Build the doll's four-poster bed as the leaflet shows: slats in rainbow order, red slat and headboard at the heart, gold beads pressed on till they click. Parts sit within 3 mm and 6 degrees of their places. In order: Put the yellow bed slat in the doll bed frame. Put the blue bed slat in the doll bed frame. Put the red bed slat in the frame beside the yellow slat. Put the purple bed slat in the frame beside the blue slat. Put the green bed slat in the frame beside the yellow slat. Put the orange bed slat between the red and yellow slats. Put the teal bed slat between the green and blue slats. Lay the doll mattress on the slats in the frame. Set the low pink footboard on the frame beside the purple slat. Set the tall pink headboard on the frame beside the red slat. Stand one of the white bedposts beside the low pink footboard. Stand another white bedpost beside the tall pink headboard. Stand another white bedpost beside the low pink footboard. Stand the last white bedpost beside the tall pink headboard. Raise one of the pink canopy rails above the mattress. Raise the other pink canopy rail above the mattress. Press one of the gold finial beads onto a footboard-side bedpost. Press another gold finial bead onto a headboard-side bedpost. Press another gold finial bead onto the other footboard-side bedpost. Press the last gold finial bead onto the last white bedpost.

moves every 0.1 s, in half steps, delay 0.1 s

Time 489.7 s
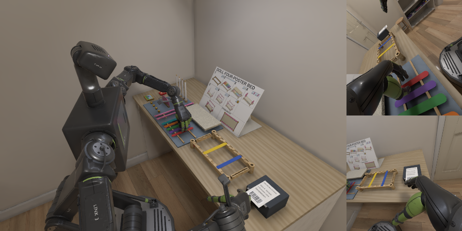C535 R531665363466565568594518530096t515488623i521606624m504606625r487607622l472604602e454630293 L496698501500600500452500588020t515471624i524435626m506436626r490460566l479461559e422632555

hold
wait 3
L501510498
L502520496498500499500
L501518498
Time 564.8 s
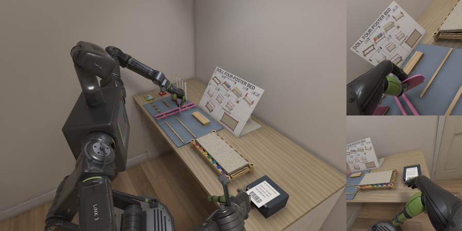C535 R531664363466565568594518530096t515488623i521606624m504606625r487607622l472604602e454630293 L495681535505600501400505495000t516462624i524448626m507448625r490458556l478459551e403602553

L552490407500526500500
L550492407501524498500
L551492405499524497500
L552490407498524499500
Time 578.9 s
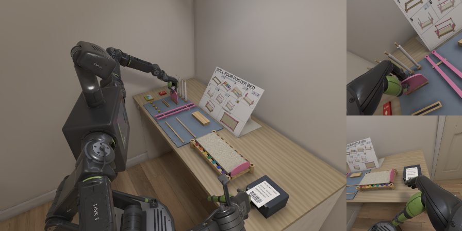C535 R530664363466565568594518530096t515488623i521606624m504606625r487607622l472604602e454631293 L484685592504600503412505452001t515463624i524448626m506447626r490460566l478461560e401602552

L500498500t502484494r500500497l501500497
Li497510496m499507496r500500497
Lm499507497r500500497l501500498
Lr500500497l500500498
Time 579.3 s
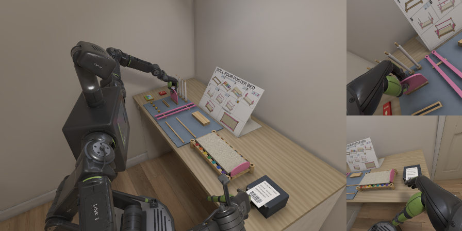C535 R530664363466565568594518530096t515488623i521606624m504606625r487607622l472604602e454631293 L484685593504600503412505452000t515462624i523448625m506447624r490460562l479461556e401603552

Lr500500497l500500498
hold
L500484500t502484494r500499497l500499498
L500462500
L504452484498506499500
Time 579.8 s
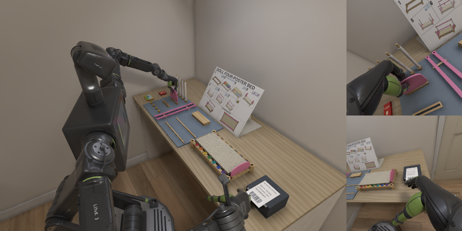C535 R531664363466565568594518530096t515488623i521606624m504606625r487607622l472604602e454631293 L484683593504600503412505452000t515462624i523448626m506448625r490460558l479460553e401602552

L514458457500516500500r500499499l500499498
L524472434500526500500
L531482417500534500500
L536488408500536500500t501484494r499499499
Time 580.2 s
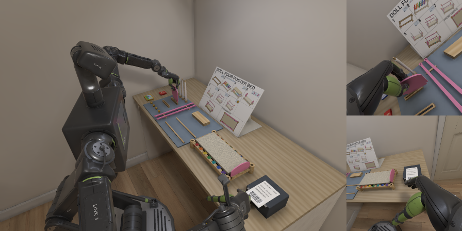C535 R530664363466565568594518530096t515488623i521606624m504606625r487607622l472604602e454631293 L488676582505600502406505466000t515462624i523448626m506448625r490459557l478459551e398599551

L537490406500536500500
L535492405500538500500
L535490405498538499500
L535490405498538499500
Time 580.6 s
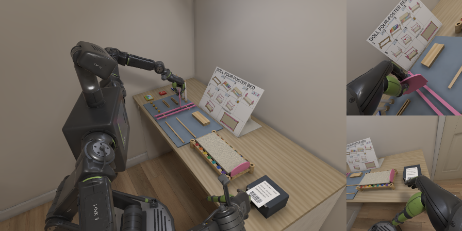C535 R530664363466565568594518530096t515488623i521606624m504606625r487607622l472604602e454631293 L496674561505600501400505494000t514462624i523448625m506448625r490458556l478459551e399602552

L535490405500538500500
L535490405500536500500
L535490405498536499500
L535490405498538499500
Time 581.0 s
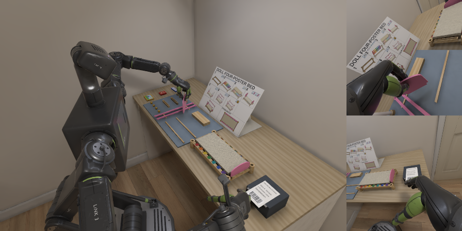C535 R531664363466565568594518530096t515488623i521606624m504606625r487607622l472604602e454631293 L503672540505600500403505522000t514462624i523448625m506448625r490458556l478459551e404609554

L535490405500538500500
L535490405500536500500
L535490405500536500500
L535490405500538500500
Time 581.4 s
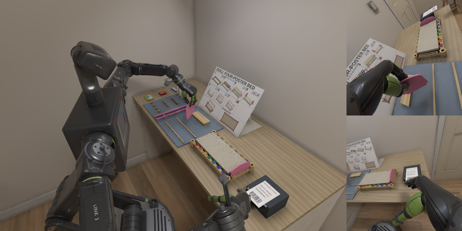C535 R531664363466565568594518530096t515488623i521606624m504606625r487607622l472604602e454631293 L511670519505600498413505549000t514462624i523448625m506448625r490458556l478459551e415624556

L535490405500538500500
L535490405500536500500
L533490404500536500500
L531490408500536500500
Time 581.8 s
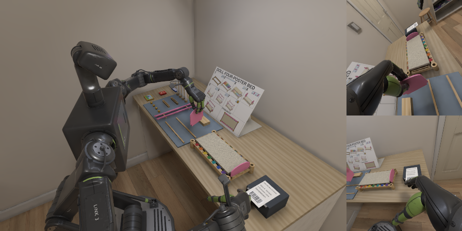C535 R531665363466565568594518530096t515488623i521606624m504606625r487607622l472604602e454631293 L518669501504600497428505569000t514462624i523448625m506448625r490458556l478459551e435640552

L530490410500536500500
L525496427500528500500
L516508454500518500500
L504512480498510499500
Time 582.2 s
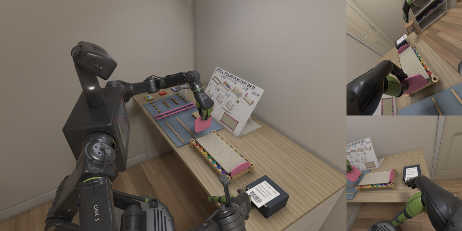C535 R531665363466565568594518530096t515488623i521606624m504606625r487607622l472604602e454631293 L525668481503600497450504586000t514462624i523448625m506448625r490458556l478459551e454647542

L498506495
hold
hold
Lm500506497r500499500
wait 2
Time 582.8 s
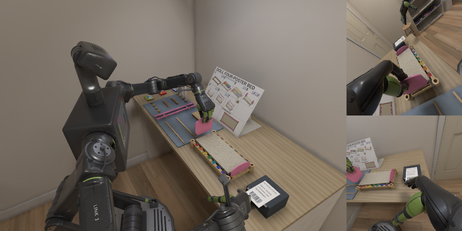C535 R531665363466565568594518530096t515488623i521606624m504606625r487607622l472604602e453630293 L525670479503600496452505588000t514462624i523448625m506448625r490458556l478459551e456648540

L496498503
hold
hold
hold
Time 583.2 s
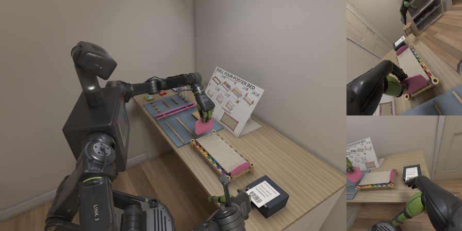C535 R531665363466565568594518530096t515488623i521606624m504606625r487607622l472604602e453630293 L525670479503600496452505588000t514462624i523449625m506447625r490457556l478459551e456648540

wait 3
L495510502502498496500
L491520500502496492500e481502510
L490524497500496491500
L490522497499496493500
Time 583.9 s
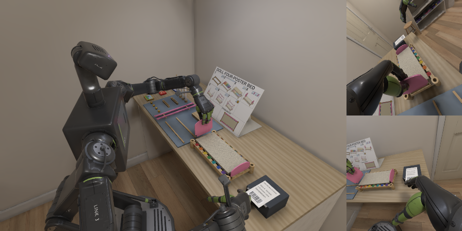C535 R531665363466565568594518530096t515488623i521606624m504606625r487607622l472604602e453631293 L525673479506600497451506587000t514462624i523449625m506447625r490457556l478459551e454648541

L494516499498498495500
L497512501
L496508500500500500500
L494504499499500502500
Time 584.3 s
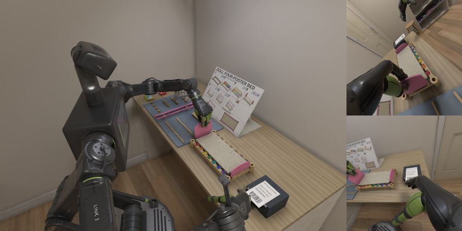C535 R531665363466565568594518530096t515488623i521606624m504606625r487607622l472604602e453631293 L524677478509599496450508586000t514462624i523449625m506447625r490457556l478459551e450650543

L500502500497500505500
L504504502496500507500
L504506505496500507500
L504506505497500505500
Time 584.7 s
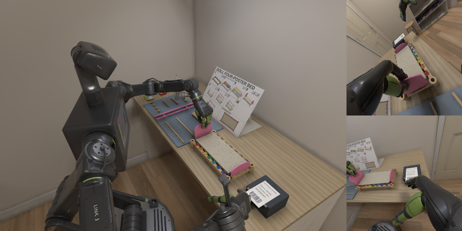C535 R531665363466565568594518530096t515488623i521606624m504606625r487607622l472604602e453631293 L524678478505600494449508586000t514462624i523449625m506447625r490457556l478459551e451650542

L503502504498500504500
hold
hold
L499504502
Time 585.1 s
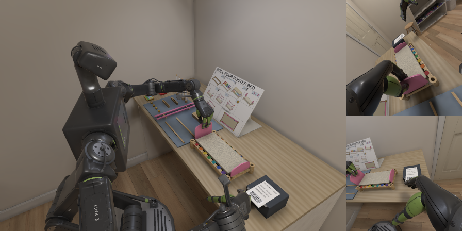C535 R531665363466565568594518530096t515488623i521606624m504606625r487607622l472604602e453631293 L525679479503600493449507586000t514462624i523449625m506447625r490457556l478459551e452651541

L499508502
L499510502499500502500
L501508503t501488496i499508497m500504498
L500506500t500496499i500503499m500501499
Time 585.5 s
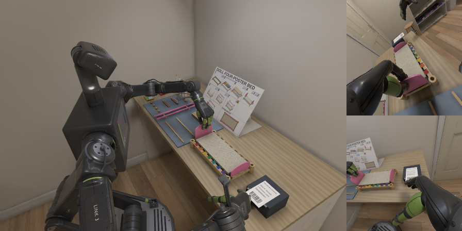C535 R531665363466565568594518530096t515488623i521606624m504606625r487607622l472604602e453631293 L525680479502600493449507586000t514462624i523449625m506447625r490457556l478459551e452651541

L499504502t500501500i500499500m500499500
Lt500503500i500497500m500497500
Lt500505500i499494500m500495500
Lt500510500i500486500m500489500r500501502l500500503
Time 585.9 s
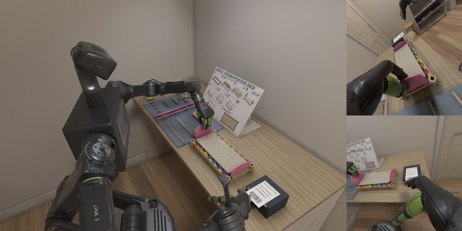C535 R531665363466565568594518530096t515488623i521606624m504606625r487607622l472604602e454631293 L525681479502600493449507586003t514464624i524446626m506445625r490457556l478459551e452652541

Lt500507500i500489499m500491500r500502506l500501503
Lt501503501i500494500r500500505l501502506
Lt501499500i500499500r500501503l501501504
Lr500500502l500500503
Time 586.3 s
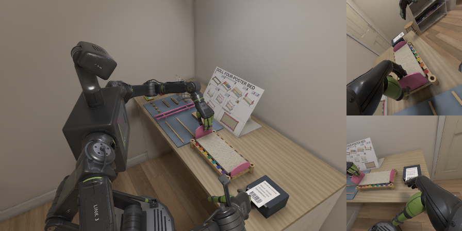C535 R531665363466565568594518530096t515488623i521606624m504606625r487607622l472604602e453631293 L525681479502600493449507586021t515472624i523435625m506436625r490459561l478460556e452652541

Lr500500502l500500502
Lr500500502
Lr500500502
Lr500500502l501500501
L495498504r500500502
L494498508
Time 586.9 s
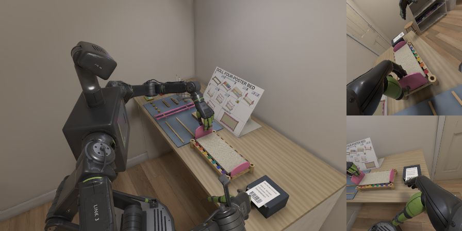C535 R531665363466565568594518530096t515488623i521606624m504606625r487607622l472604602e453631293 L525681479502600493449507586019t515470624i523435625m506435625r490459565l479460559e452652541

L495498509r500501501l500501501
L496498507
L494498506
L495498504
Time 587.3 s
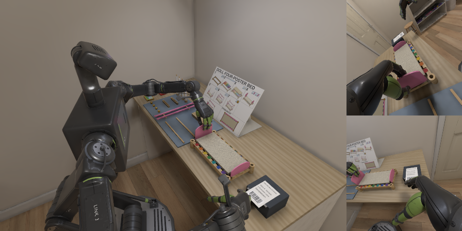C535 R531665363466565568594518530096t515488623i521606624m504606625r487607622l472604602e453631293 L524681481502600493449507586019t515470624i523435625m506435625r490460566l479461560e450651542

hold
hold
L499498497
L501498494
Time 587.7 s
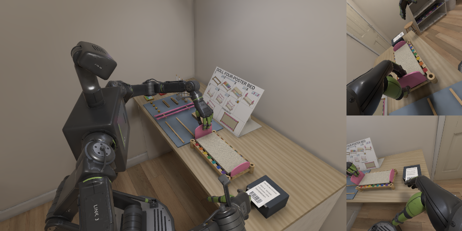C535 R531665363466565568594518530096t515488623i521606624m504606625r487607622l472604602e453631293 L524681481502600493449507586019t515470624i523435625m506435625r490460566l478461560e450651542

L502498492
L504498493
hold
hold
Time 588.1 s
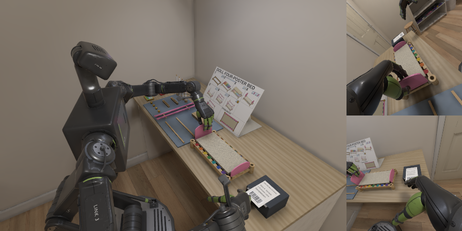C535 R531665363466565568594518530096t515488623i521606624m504606625r487607622l472604602e453631293 L525681479502600493449507586019t515470624i523435625m506435625r490460566l478461560e451652541

L497498501
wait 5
L497474501
L497452505
L493446521500494500500
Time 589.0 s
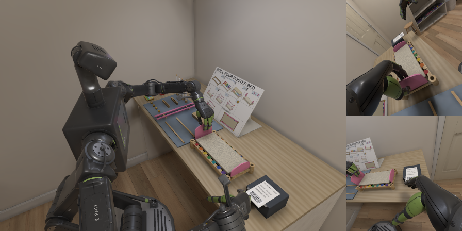C535 R531665363466565568594518530096t515488623i521606624m504606625r487607622l472604602e453631293 L525679479502600493449507586019t515470624i523435625m506435625r490460566l478461560e452651541

L488454544500486500500t500504500i500497500m500497500
L480466576500476500500
L473478597499470502500
L471484605499468502500
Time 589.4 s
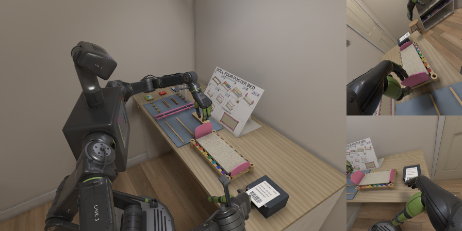C535 R531665363466565568594518530096t515488623i521606624m504606625r487607622l472604602e453631293 L523670489503600493440507580024t515473624i523433625m506433625r490460566l478461560e446646546

L472486603502468501500
L472486603502468501500
L472484603500466500500
L471484605502466501500
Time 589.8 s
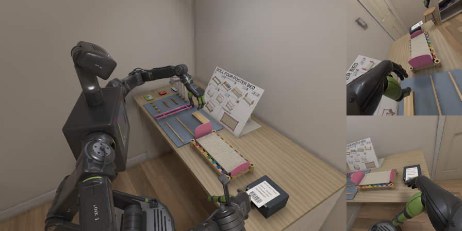C535 R531665363466565568594518530096t515488623i521606624m504606625r487607622l472604602e453631293 L517666512504600494422506563026t515474624i523433625m506432625r490460566l478461560e429636554

L471484605502468501500
L472484603502468501500
L473486601501468503500
L472486603499468502500
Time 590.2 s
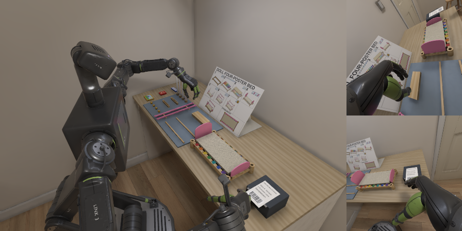C535 R531664363466565568594518530096t515488623i521606624m504606625r487607622l472604602e454631293 L511663535504600496409506541026t515474624i523433625m506432625r490460566l478461560e414622556

L472484603502466501500e464458495
L472484603502466501500
L472484603502468501500
L472486603502468501500
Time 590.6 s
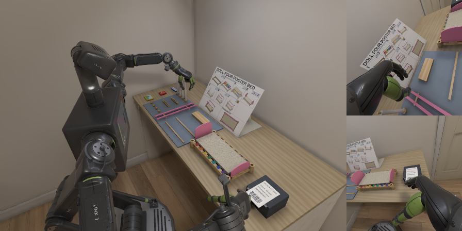C535 R531664363466565568594518530096t515488623i521606624m504606625r487607622l472604602e454631293 L506660557504600497402505517026t515474624i523433625m506432625r490460566l478461560e406612555

L473486601502466501500
L472484603502466501500
L471484600502468501500
L472486599502468501500
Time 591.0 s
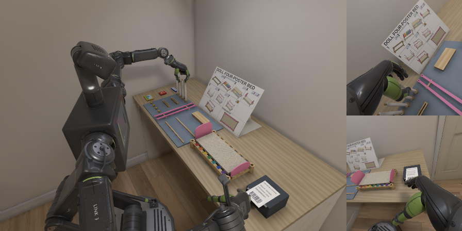C535 R531664363466565568594518530096t515488623i521606624m504606625r487607622l472604602e454631293 L500657581505600499400504491026t515474624i523433625m506432625r490460566l478461560e404609554

L473486601502468501500
L475484602502468501500
L476486596503468504500
L480496576503472504500
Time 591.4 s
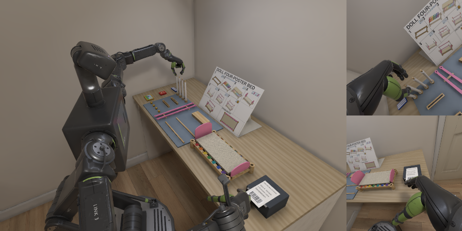C535 R530664363466565568594518530096t515488623i521606624m504606625r487607622l472604602e454631293 L494654604504600500406504468026t515474624i523433625m506432625r490460566l478461560e407613555

L485508553502478501500
L492524532
L495534513502496501500
L498524504
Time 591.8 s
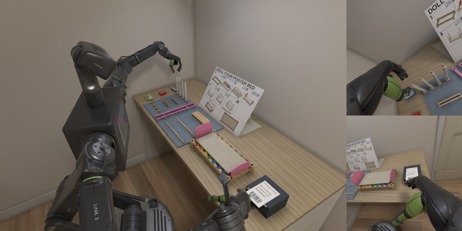C535 R531664363466565568594518530096t515488623i521606624m504606625r487607622l472604602e454631293 L491656617503600501412503453026t515474624i523433625m506432625r490460566l478461560e413620556

hold
hold
L499498497
hold
